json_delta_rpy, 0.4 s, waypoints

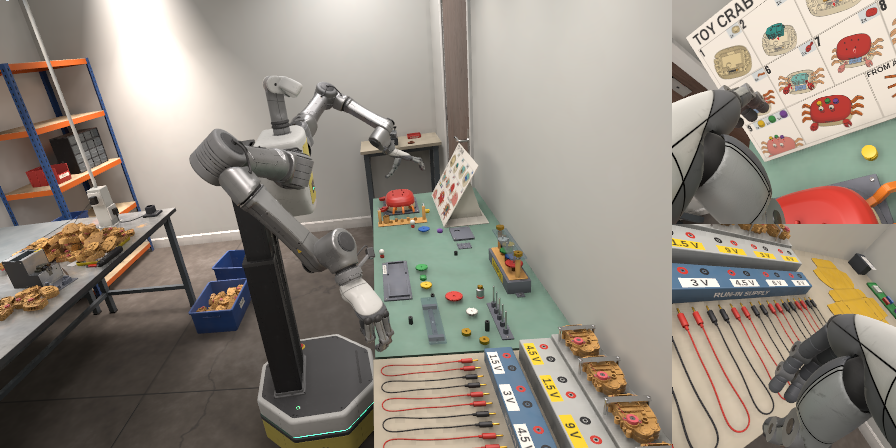R 250 -739 169, 0 0 -100, 43 -90 0, 22, tips 15 31 134, 26 70 136, 7 70 135, -11 43 71. L 556 436 174, 0 0 -100, -98 -18 0, 104, tips 6 38 115, 25 -142 112, 7 -143 113, -11 -143 109. Base. Camera 206 -1550 807, -1 92 -38, 99 -5 -15

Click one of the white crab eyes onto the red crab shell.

{"right": {"position": {"x": -0.1, "y": 1.7, "z": 1.4}, "rotation": {"roll": -0.1, "pitch": 0.0, "yaw": 0.0}, "thumb": {"thumb_x": -0.3, "thumb_y": 0.1, "thumb_z": 0.0}, "index": {"index_x": 0.1, "index_y": 0.2, "index_z": 0.0}, "ring": {"ring_x": 0.0, "ring_y": 0.8, "ring_z": -0.6}}, "left": {"position": {"x": 0.1, "y": 1.7, "z": -0.8}, "rotation": {"roll": -0.1, "pitch": 0.0, "yaw": 0.0}, "thumb": {"thumb_x": 0.4, "thumb_y": 1.2, "thumb_z": -1.3}, "index": {"index_x": 0.0, "index_y": -0.1, "index_z": -0.1}, "middle": {"middle_x": 0.0, "middle_y": -0.1, "middle_z": -0.1}, "ring": {"ring_x": 0.0, "ring_y": 0.2, "ring_z": 0.2}}, "base": {"forward": -8.8, "left": 115.6, "turn_left": 6.5}}
